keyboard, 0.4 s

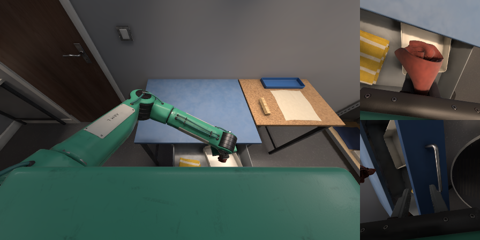R 195 720 -96, 0 64 77, -2 77 -64, 39. L 228 661 206, 20 97 10, 97 -21 9, 17. Base. Head 0 57. Camera 908, 0 84 54, 100 0 0

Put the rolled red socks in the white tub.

L> d1 x6 B 0 -49 0.0
